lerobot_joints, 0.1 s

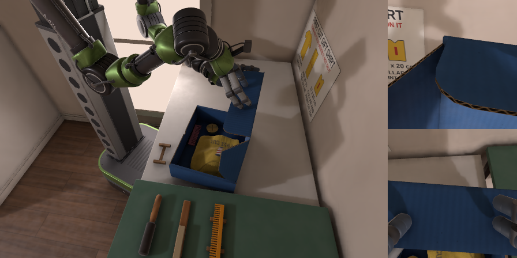R joints -6 21 107 43 -99 80, 654 -80 323, 60 12 -79, 32 -94 10, 81, tips 0 -50 145, 12 48 147, -12 48 147. L joints -27 0 100 -10 -19 107, 649 47 260, 94 29 -21, 29 -96 0, 126, tips 0 73 146, 12 -72 147, -12 -72 147. Torso joints 719. Base. Camera 773 -562 730, -33 56 -76, 87 49 -2
{"right_j1.pos": -5.9, "right_j2.pos": 21.1, "right_j3.pos": 107.1, "right_j4.pos": 42.5, "right_j5.pos": -99.0, "right_j6.pos": 79.7, "right_grip.pos": 64, "right_thumb_x.pos": 0.0, "right_thumb_y.pos": -50.1, "right_thumb_z.pos": 145.2, "right_index_x.pos": 11.5, "right_index_y.pos": 48.0, "right_index_z.pos": 146.9, "right_middle_x.pos": -11.5, "right_middle_y.pos": 48.0, "right_middle_z.pos": 146.7, "left_j1.pos": -26.7, "left_j2.pos": -0.5, "left_j3.pos": 100.2, "left_j4.pos": -9.7, "left_j5.pos": -19.0, "left_j6.pos": 107.5, "left_grip.pos": 100, "left_thumb_x.pos": 0.0, "left_thumb_y.pos": 72.7, "left_thumb_z.pos": 146.1, "left_index_x.pos": 11.5, "left_index_y.pos": -71.8, "left_index_z.pos": 146.6, "left_middle_x.pos": -11.5, "left_middle_y.pos": -71.8, "left_middle_z.pos": 146.5, "t1.pos": 718.9, "forward.pos": 0.0, "left.pos": 0.0, "turn_left.pos": 0.0}

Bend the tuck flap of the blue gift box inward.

{"right_j1.pos": -6.2, "right_j2.pos": 21.4, "right_j3.pos": 104.9, "right_j4.pos": 41.7, "right_j5.pos": -99.2, "right_j6.pos": 79.5, "right_grip.pos": 65, "right_thumb_x.pos": 0.0, "right_thumb_y.pos": -50.9, "right_thumb_z.pos": 145.9, "right_index_x.pos": 11.5, "right_index_y.pos": 48.1, "right_index_z.pos": 146.8, "right_middle_x.pos": -11.5, "right_middle_y.pos": 48.1, "right_middle_z.pos": 146.6, "left_j1.pos": -26.6, "left_j2.pos": -0.3, "left_j3.pos": 98.2, "left_j4.pos": -11.1, "left_j5.pos": -17.4, "left_j6.pos": 108.9, "left_grip.pos": 100, "left_thumb_x.pos": 0.0, "left_thumb_y.pos": 72.0, "left_thumb_z.pos": 146.6, "left_index_x.pos": 11.5, "left_index_y.pos": -72.1, "left_index_z.pos": 146.7, "left_middle_x.pos": -11.5, "left_middle_y.pos": -71.7, "left_middle_z.pos": 146.6, "t1.pos": 718.7, "forward.pos": 0.0, "left.pos": -0.1, "turn_left.pos": 0.0}
